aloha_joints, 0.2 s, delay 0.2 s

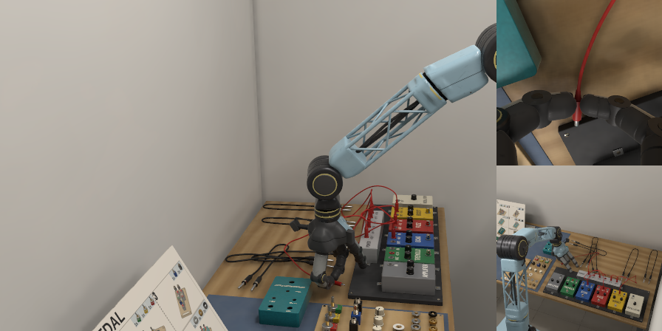R joints -25 26 -11 105 -3 52 119, 662 146 25, -1 -13 -99, -20 -97 13, 3, tips 0 -15 158, 30 102 173, 0 11 160, -30 104 173. Torso joints 319. Base. Camera 241 1500 722, 41 -87 -27, -91 -41 -5
[-0.443, 0.457, -0.190, 1.837, -0.051, 0.901, 2.079, 0.02, 0.000, -0.015, 0.158, 0.030, 0.102, 0.173, 0.000, 0.011, 0.160, -0.030, 0.104, 0.173, 0.319, 0.000, 0.000, 0.000]

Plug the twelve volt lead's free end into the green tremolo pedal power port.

[-0.444, 0.449, -0.191, 1.832, -0.051, 0.915, 2.078, 0.00, 0.000, -0.011, 0.156, 0.030, 0.094, 0.176, 0.000, 0.005, 0.157, -0.030, 0.097, 0.176, 0.319, 0.000, 0.000, 0.000]
